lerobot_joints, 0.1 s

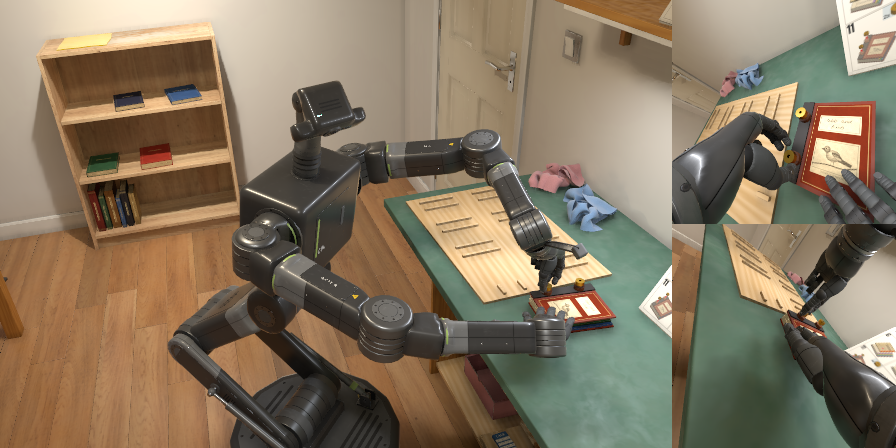R joints 91 13 -91 46 135 -64 -78, 613 14 -6, -1 23 -97, -10 97 23, 30, tips 55 104 74, 27 144 97, 4 153 102, -18 145 97, -40 123 85. L joints 109 20 -103 79 74 -108 133, 586 175 62, 0 0 -100, -20 -98 0, 27, tips 15 -26 124, 24 -68 125, 6 -68 125, -10 -40 66, -22 -39 60. Torso joints 180. Base. Camera 758 -1066 955, -44 74 -51, 88 48 -6
{"right_j1.pos": 91.1, "right_j2.pos": 13.2, "right_j3.pos": -90.8, "right_j4.pos": 46.1, "right_j5.pos": 135.3, "right_j6.pos": -63.5, "right_j7.pos": -78.2, "right_grip.pos": 31, "right_thumb_x.pos": 55.0, "right_thumb_y.pos": 103.8, "right_thumb_z.pos": 74.4, "right_index_x.pos": 26.7, "right_index_y.pos": 143.8, "right_index_z.pos": 96.6, "right_middle_x.pos": 4.1, "right_middle_y.pos": 153.4, "right_middle_z.pos": 101.8, "right_ring_x.pos": -17.7, "right_ring_y.pos": 145.0, "right_ring_z.pos": 97.4, "right_little_x.pos": -39.9, "right_little_y.pos": 122.8, "right_little_z.pos": 85.1, "left_j1.pos": 109.0, "left_j2.pos": 19.9, "left_j3.pos": -103.5, "left_j4.pos": 78.6, "left_j5.pos": 74.3, "left_j6.pos": -108.1, "left_j7.pos": 133.1, "left_grip.pos": 29, "left_thumb_x.pos": 15.1, "left_thumb_y.pos": -25.7, "left_thumb_z.pos": 124.0, "left_index_x.pos": 23.6, "left_index_y.pos": -67.9, "left_index_z.pos": 124.9, "left_middle_x.pos": 6.3, "left_middle_y.pos": -68.3, "left_middle_z.pos": 125.0, "left_ring_x.pos": -10.0, "left_ring_y.pos": -40.1, "left_ring_z.pos": 65.8, "left_little_x.pos": -21.7, "left_little_y.pos": -39.0, "left_little_z.pos": 59.5, "t1.pos": 179.8, "forward.pos": 0.0, "left.pos": 0.0, "turn_left.pos": 0.0}

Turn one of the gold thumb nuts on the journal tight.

{"right_j1.pos": 91.6, "right_j2.pos": 12.2, "right_j3.pos": -92.7, "right_j4.pos": 45.4, "right_j5.pos": 133.6, "right_j6.pos": -63.9, "right_j7.pos": -76.7, "right_grip.pos": 15, "right_thumb_x.pos": 55.9, "right_thumb_y.pos": 104.2, "right_thumb_z.pos": 74.6, "right_index_x.pos": 26.7, "right_index_y.pos": 143.9, "right_index_z.pos": 96.5, "right_middle_x.pos": 4.3, "right_middle_y.pos": 131.4, "right_middle_z.pos": 120.1, "right_ring_x.pos": -17.6, "right_ring_y.pos": 144.9, "right_ring_z.pos": 97.3, "right_little_x.pos": -39.9, "right_little_y.pos": 122.8, "right_little_z.pos": 85.1, "left_j1.pos": 109.0, "left_j2.pos": 19.8, "left_j3.pos": -103.4, "left_j4.pos": 78.5, "left_j5.pos": 74.3, "left_j6.pos": -108.1, "left_j7.pos": 132.8, "left_grip.pos": 21, "left_thumb_x.pos": 15.1, "left_thumb_y.pos": -31.7, "left_thumb_z.pos": 124.0, "left_index_x.pos": 23.6, "left_index_y.pos": -62.4, "left_index_z.pos": 124.9, "left_middle_x.pos": 6.3, "left_middle_y.pos": -61.3, "left_middle_z.pos": 125.0, "left_ring_x.pos": -10.1, "left_ring_y.pos": -40.3, "left_ring_z.pos": 65.5, "left_little_x.pos": -21.2, "left_little_y.pos": -39.5, "left_little_z.pos": 59.2, "t1.pos": 179.3, "forward.pos": 0.0, "left.pos": 0.0, "turn_left.pos": 0.0}
